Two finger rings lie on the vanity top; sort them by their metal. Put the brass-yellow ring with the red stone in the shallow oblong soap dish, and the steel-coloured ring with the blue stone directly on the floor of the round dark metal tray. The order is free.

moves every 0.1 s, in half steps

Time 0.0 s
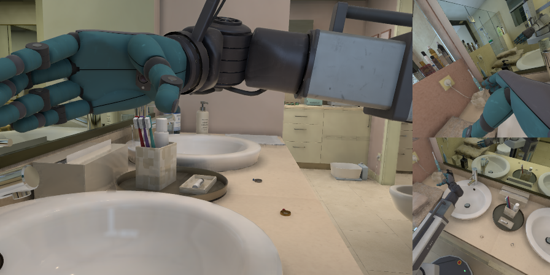C509 R480500312504534406401490492093t515490622i521603619m504605623r487605619l472601598e529493360

R498500499
Rm500499500
Ri498500500m500485501r500493502l500498501
Ri496500500m500461494r500464501l501481507
Ri495500500m501442477r501442485l504457503
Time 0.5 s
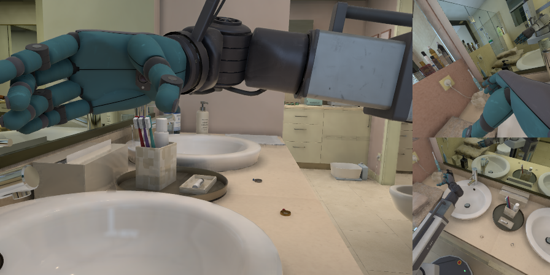C509 R479500312504534406401490492091t515490622i519603619m504589624r487595622l472597601e529493360

Rm502448466r503438464l509439482
Rm502469470r504460461l509451468
Ri499500500r503483471
Rm501497493r501497489l503492483
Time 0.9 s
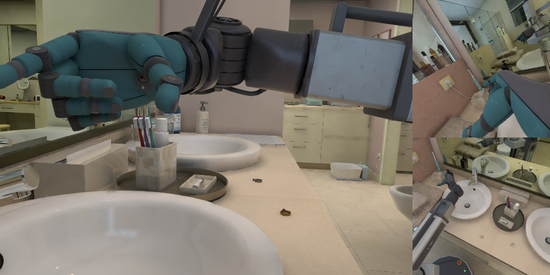C509 R479500312504534406401490492065t515490622i516603619m506537589r491532582l480534575e529493360

Rr500499495l502498494
R499502497r500499497
Rl501500498e500500500
hold
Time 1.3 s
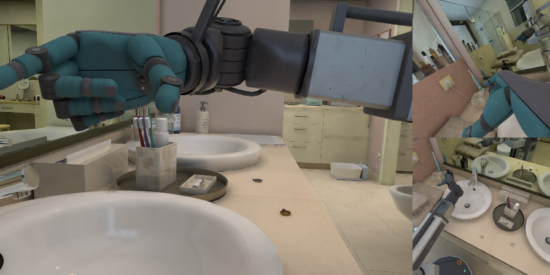C509 R480500312504534406401490492065t515490622i516603619m506537587r491531579l482533571e529493360

Re500498500
R498502499e502496501
Re502494501
Re502494501
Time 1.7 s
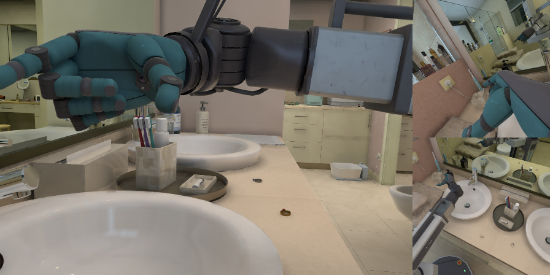C509 R479500312504534406401490492065t515490622i516603619m506537587r491531579l482533570e529492360

Re502494501
Re502492501
R500502500e502492501
Re502492501
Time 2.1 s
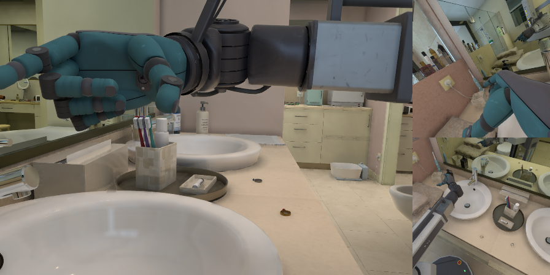C509 R480500312504534406401490492065t515490622i516603619m506537587r491531579l482533570e529490360

Re500494500
Re500492500
Re500492500
Re500490500
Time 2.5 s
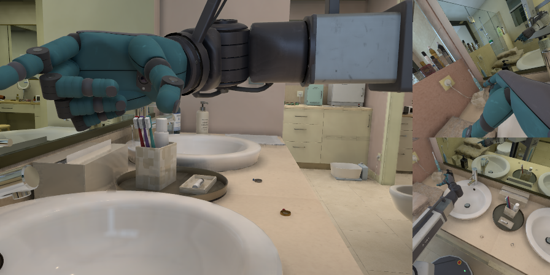C509 R480500312504534406401490492065t515490622i516603619m506537587r491531579l482533570e530489360

Re500492500
Re498492499
R498500499e500494500
hold
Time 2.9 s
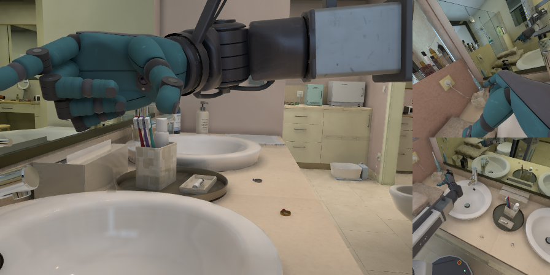C509 R479500312504534406401490492065t515490622i516603619m506537587r491531579l482533570e529488360

Re500496500
hold
hold
hold
R499498497
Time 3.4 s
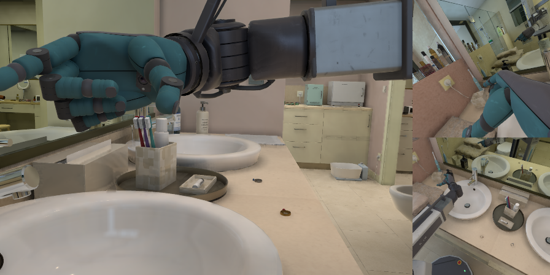C509 R479500312504534406401490492065t515490622i516603619m506537587r491531579l482533570e529487360

hold
hold
R496498507500504500500t500504500i500497501
R489498520499510502500t500508500i500494502
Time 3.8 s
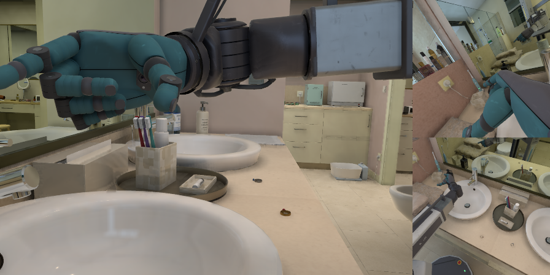C509 R479500313502534406401490495062t515492622i516602619m506537587r491531579l482533570e530487360

R482496534496518505500t500510500i499491503
R477494549496526507500t500511500i499490503
R475494563496532507500t500511500i500489502
R473494575496536507500t500511500i500489502
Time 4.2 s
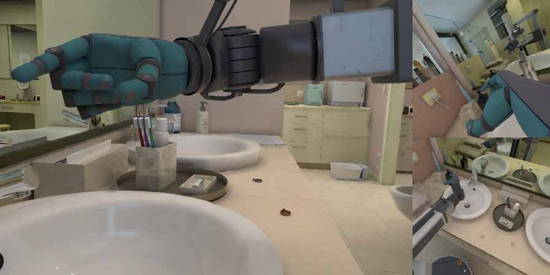C509 R473498325481531407402485515043t515505622i515589622m506537587r491531579l482533570e533488365

R475496582498538506500t500510500i500489501
R478498585498540506500t500507500i500491501
R482498587496540505500t500506500i500491500
R487500590497540503500t500505500i500490500
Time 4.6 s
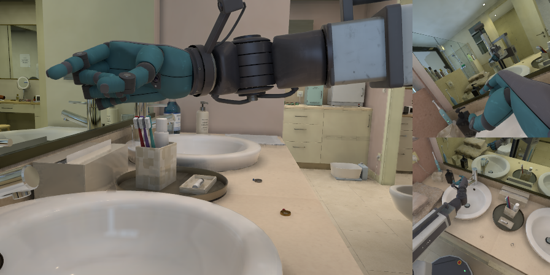C509 R468497344455527415411482542027t515515622i515577623m506537587r491531579l482533570e539489371

R490504594497540501500t500505500i500492500
R493506597497540501500t500506500
R500506597498540499500t500507500
R503508598498540499500t500501499i500493499m500499499r500500499
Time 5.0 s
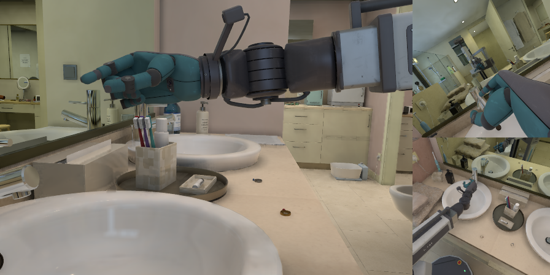C509 R467499366432526431427483566017t515522622i515571623m506537587r491531579l482533570e545491376

R507512599497540497500t501514496i502482496m500498496r500499496l501499497
R511514601497540497500t500501500i500501500m499500500r500500499l500500501
R517516601497540495500t500502500i500502500m500500501l500500501
R522520600498540493500t500506499i500497500m500500499r500500498l501500499
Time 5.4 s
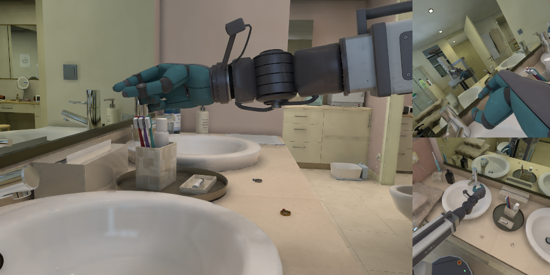C509 R470502389416526453448487585010t515526621i516566622m506536586r491531578l481532570e549492382

R525522597498540493500t499499501i499505501m500500501r500500501l501500501
R529524598496540492500
R532526595496540492500r500500501
R538528595497538491500t500497500
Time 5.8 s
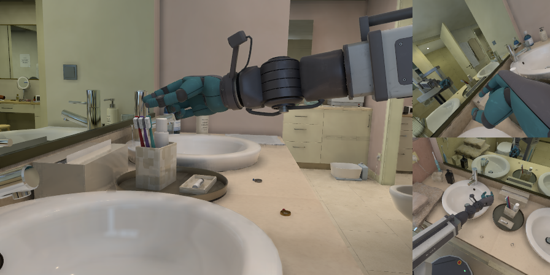C509 R476507411407530477474491596013t515525622i515570623m506536587r491531578l482532570e553493387

R542532590496538488500
R545534588494538487500
R548536585494538487500
R553538583494538485500
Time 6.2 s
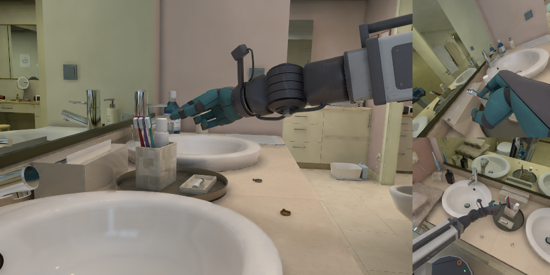C509 R486515432407538501500497600014t515524622i515570623m506536587r491531578l482532570e556495392

R557540578492538485500
R560540574490536484500
R563542571490536484500
R567544566491536482500
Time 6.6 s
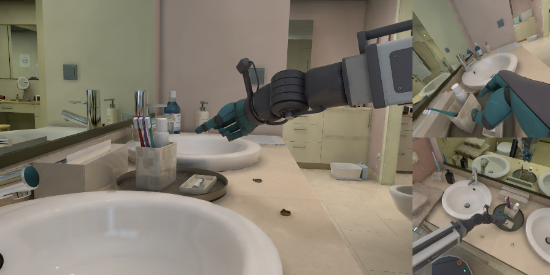C509 R498523447414547519523502597014t515524622i515570623m506536587r491531578l482532570e558497398

R567544560489536482500
R570546557487534481500
R572546551487534481500
R574546545487534481500
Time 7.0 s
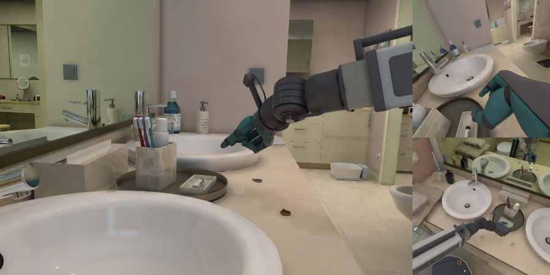C509 R516534461430561536549506587014t515524622i515570623m506536587r491531578l482532570e560499404

R572546536485532480500
R573544533483532480500
R567540526485528482500
R559534519486524485500
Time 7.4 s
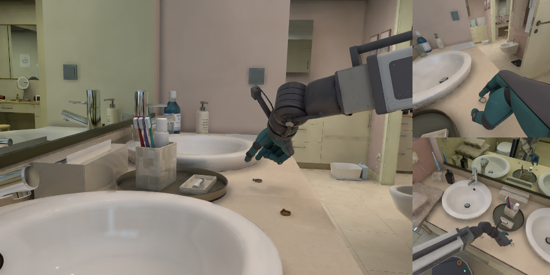C509 R532544468446573541567507574014t515524622i515570623m506536587r491531578l482532570e561502410

R543526510489518488500
R530518506492514491500
R518510502496508494500
R508504501497504497500
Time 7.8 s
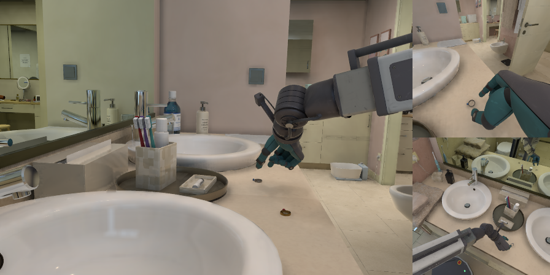C509 R539548470454578542573507568014t515524622i515570623m506536587r491531578l482532570e562503413

R503502499
hold
hold
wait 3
R497498497
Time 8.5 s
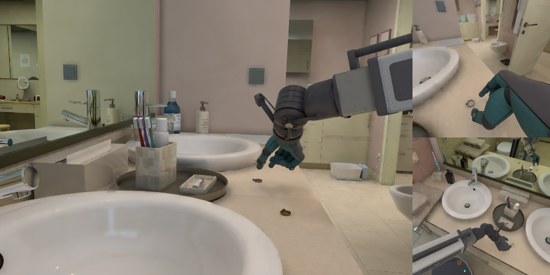C509 R539548470454579541574508567014t515524622i515570623m506536587r491531578l482532570e562503413

hold
hold
R497500501
R494510513
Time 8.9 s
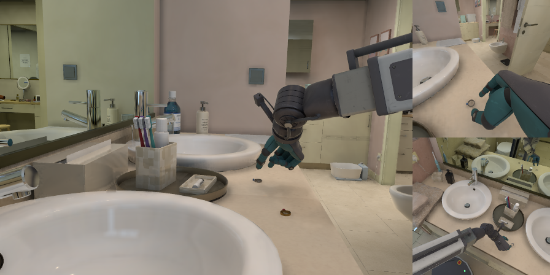C509 R538548470454579541574508567014t515524622i515570623m506536587r491531578l482532570e562503413

R487522525
R486532531503500499500
R486536529
R492532518
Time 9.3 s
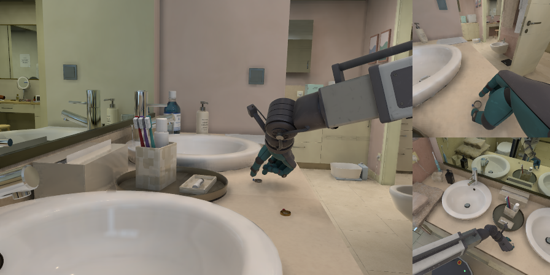C509 R535555477455579542574506567014t515524622i515570623m506536587r491531578l482532570e558509419

R495524509
R497516501
R498510499
hold
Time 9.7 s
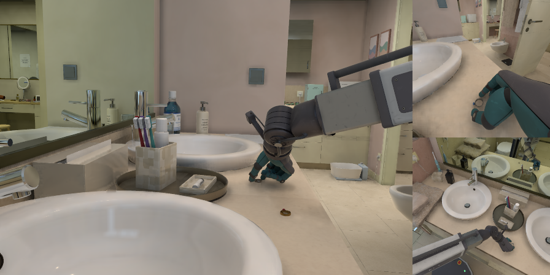C509 R535558477455578542574506567014t515524622i515570623m506536587r491531578l482532570e558512420

hold
R501500498t500503500i500494499
R501500496t500505500i500492499
Ri500494499
Rt500504500i500498500
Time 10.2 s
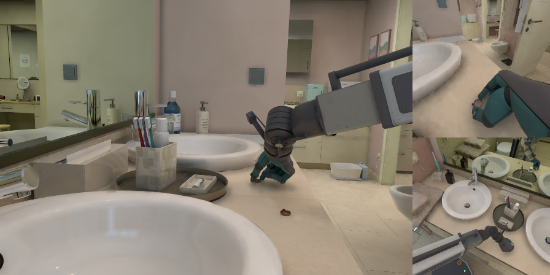C509 R536559477455578542574506567007t515528622i516564622m506536587r491531578l482532570e558512420

Rt500503500
Rt500503500
Rt500504501i500498500
Rt500504500i501496499
Rt500504500i501495499
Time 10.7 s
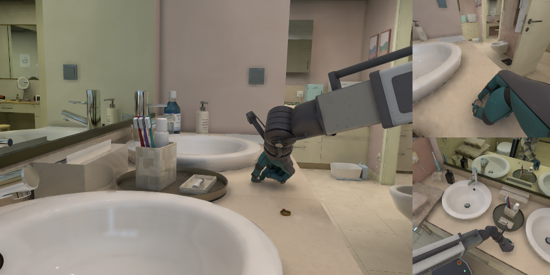C509 R535559477455578542574506567002t515532622i516563622m506536587r491531578l482532570e558512420

Rt500501499i500501500
Rt500507497i500495499m500500498r500500498l500500499
Rt501508497i501494499m500498496r500499496l501500497
Rt501506498l501499496
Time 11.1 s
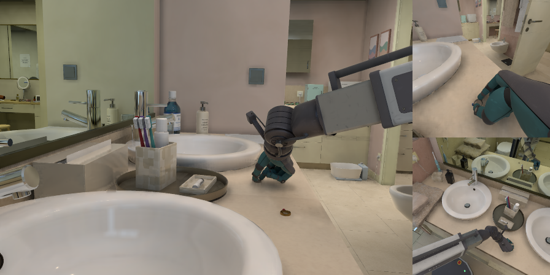C509 R535558477455578542574506567000t516537621i516560622m506536585r491531577l482532569e558512420

Rt500505499i501495499m501498496r500499496l502499496
Rt500505499i500495499m501498496r500499496l502499496
Rm501498496r500499496l502500496
Rm500499496r500499496l501500496
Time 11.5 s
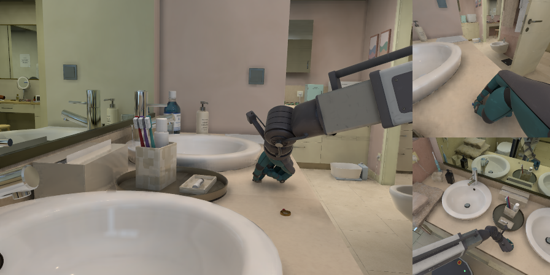C509 R535558477455578542574506567000t516538621i517557621m507533581r492530573l483531564e558512420

Rt500504498m500499496r500499496l501500496
Rm500499496r500499496l500500497
Rm500499496r500499496l500500497
Rm500499496r500499496
Rt500505498i501496499m500500496r500500496l500500498
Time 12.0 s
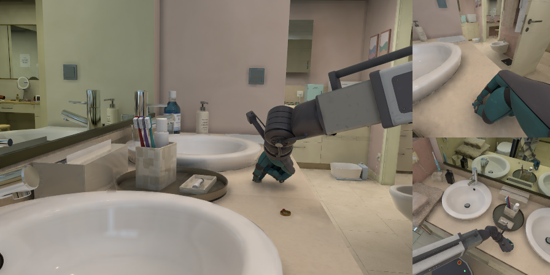C509 R536558477455578542574506567000t516538620i517557621m507532574r492528567l483531558e558512420

hold
Rm500500497r500500497
Rm500501498r500500497
Rm500501498
Rr500501498
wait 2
Ri500495499
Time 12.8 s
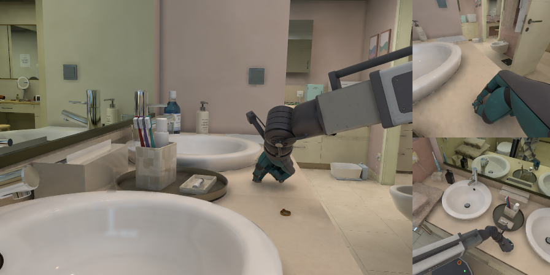C509 R535558477455578542574506567000t516538620i517557621m507533570r492529564l483531557e558512420

hold
hold
R499498497t500506498
R499494497
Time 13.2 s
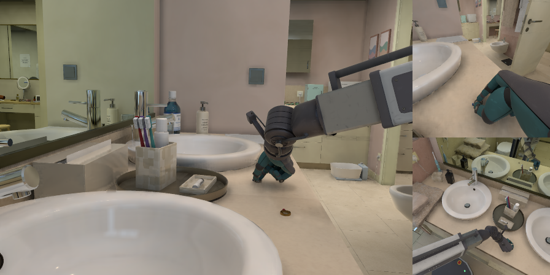C509 R535558477455578542574506567000t516538620i517556621m507533570r492529564l483531557e558512420

R497486497
R491478495
R481470487
R467464479
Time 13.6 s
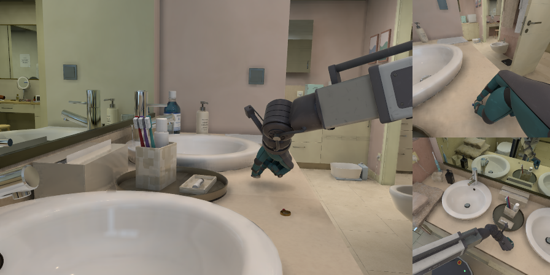C509 R534554476455579542574506567000t515538620i517556621m507533570r492529564l483531557e556508419

R450466467498500499500
R434472457
R424478450
R419486446500498500500t501507497i501495498
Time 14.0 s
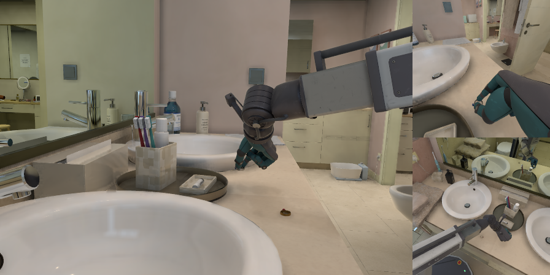C509 R521548467455579542574507567000t515538620i517556621m507533570r492529564l483531557e545503412

R415492445498496499500
R413496444
R413500444498498499500
R413502444
